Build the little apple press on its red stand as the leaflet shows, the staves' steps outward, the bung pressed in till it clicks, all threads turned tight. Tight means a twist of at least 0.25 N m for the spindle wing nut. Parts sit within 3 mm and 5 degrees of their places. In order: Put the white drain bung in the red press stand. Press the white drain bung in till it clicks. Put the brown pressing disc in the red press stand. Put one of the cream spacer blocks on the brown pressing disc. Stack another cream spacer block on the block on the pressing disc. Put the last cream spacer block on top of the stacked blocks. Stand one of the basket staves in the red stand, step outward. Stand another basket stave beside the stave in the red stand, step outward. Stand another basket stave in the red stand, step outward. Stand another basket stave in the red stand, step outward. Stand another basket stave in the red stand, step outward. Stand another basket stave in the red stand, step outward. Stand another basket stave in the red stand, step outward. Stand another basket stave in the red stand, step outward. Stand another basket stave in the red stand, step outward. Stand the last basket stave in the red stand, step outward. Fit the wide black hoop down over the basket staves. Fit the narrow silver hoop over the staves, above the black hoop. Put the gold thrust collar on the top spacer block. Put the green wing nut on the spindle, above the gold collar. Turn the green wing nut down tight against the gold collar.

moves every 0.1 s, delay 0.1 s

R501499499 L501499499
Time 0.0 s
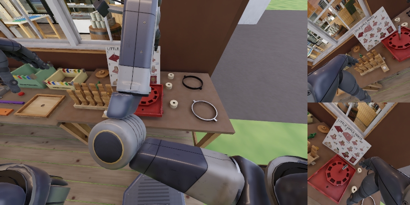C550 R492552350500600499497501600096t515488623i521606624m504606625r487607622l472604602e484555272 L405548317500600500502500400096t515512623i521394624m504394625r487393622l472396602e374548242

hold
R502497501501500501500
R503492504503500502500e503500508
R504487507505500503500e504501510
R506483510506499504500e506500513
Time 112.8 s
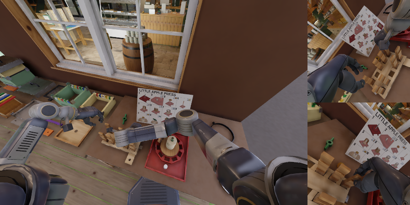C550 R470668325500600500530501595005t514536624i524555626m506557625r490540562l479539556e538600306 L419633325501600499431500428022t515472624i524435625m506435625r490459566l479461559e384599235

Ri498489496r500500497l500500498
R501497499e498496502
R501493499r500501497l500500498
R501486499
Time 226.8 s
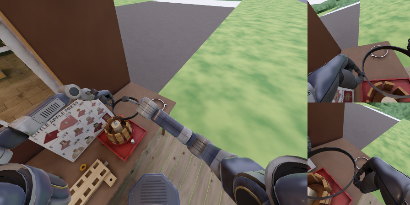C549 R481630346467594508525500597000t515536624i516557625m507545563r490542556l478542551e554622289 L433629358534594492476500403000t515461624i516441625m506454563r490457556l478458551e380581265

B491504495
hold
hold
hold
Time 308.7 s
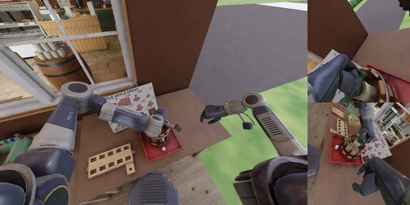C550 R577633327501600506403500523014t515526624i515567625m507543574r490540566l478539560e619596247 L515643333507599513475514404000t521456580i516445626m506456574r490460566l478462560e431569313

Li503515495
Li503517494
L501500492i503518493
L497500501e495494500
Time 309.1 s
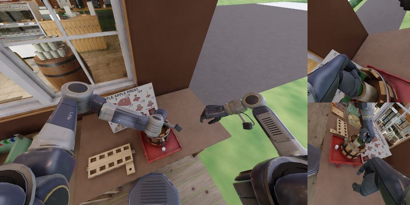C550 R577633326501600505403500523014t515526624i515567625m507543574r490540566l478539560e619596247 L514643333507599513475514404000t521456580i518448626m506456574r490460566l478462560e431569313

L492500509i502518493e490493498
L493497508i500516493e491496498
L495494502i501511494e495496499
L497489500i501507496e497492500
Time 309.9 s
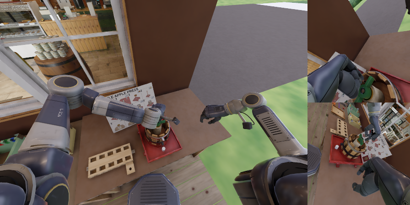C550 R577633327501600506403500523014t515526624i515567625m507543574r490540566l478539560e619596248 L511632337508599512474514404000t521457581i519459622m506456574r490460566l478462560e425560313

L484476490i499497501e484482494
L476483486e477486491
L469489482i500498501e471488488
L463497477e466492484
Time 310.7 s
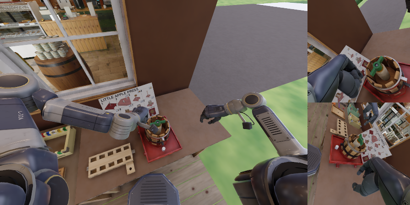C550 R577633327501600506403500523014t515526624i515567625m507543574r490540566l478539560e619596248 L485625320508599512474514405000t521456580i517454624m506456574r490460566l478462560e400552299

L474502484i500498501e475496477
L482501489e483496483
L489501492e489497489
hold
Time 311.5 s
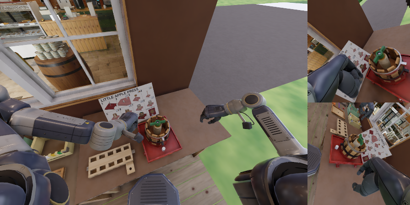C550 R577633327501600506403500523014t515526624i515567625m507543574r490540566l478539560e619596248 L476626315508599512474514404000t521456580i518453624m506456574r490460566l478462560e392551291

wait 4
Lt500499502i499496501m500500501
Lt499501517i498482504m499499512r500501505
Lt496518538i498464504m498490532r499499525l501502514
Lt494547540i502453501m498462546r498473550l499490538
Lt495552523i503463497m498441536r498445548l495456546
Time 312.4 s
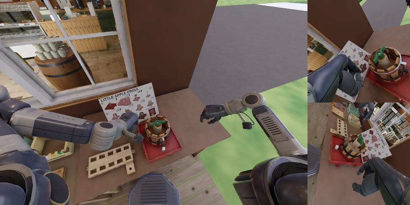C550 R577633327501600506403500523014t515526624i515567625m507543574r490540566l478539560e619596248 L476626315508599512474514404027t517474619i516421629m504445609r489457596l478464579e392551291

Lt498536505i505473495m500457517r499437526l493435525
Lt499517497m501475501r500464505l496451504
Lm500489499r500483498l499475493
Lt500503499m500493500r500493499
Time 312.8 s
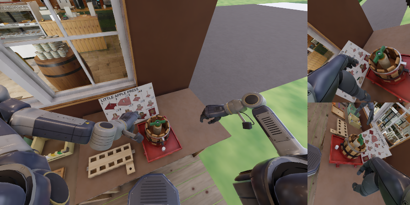C550 R577633327501600506403500523014t515526624i515567625m507543574r490540566l478539560e619596248 L476626315508599512474514404096t515511623i521395624m504397625r488398622l472400605e392551291

Lt500501500i500499500l500495497
hold
hold
hold
Ll500501501
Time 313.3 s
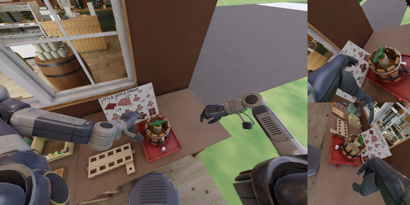C550 R577633327501600506403500523014t515526624i515567625m507543574r490540566l478539560e619596248 L476626315508599512474514404096t515512623i521394624m504394626r488393622l472395602e392551291

hold
Ll500500501
hold
hold
hold
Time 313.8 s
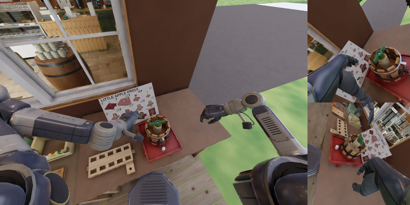C550 R577633327501600506403500523014t515526624i515567625m507543574r490540566l478539560e619596248 L476626315508599512474514404096t515512623i521394624m504394626r488393622l472397603e392551291

hold
hold
hold
hold
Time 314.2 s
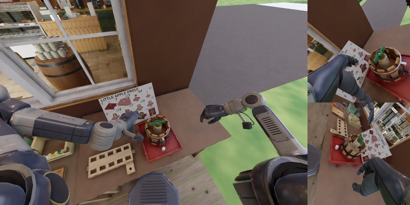C550 R577633327501600506403500523014t515526624i515567625m507543574r490540566l478539560e619596248 L476626315508599512474514404096t515512623i521394624m504394626r488393622l472397603e392551291

hold
hold
hold
hold
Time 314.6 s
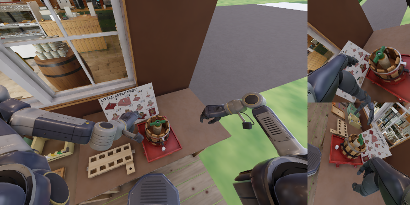C550 R577633327501600506403500523014t515526624i515567625m507543574r490540566l478539560e619596248 L476626315508599512474514404096t515512623i521394624m504394626r488393622l472397603e392551291

done
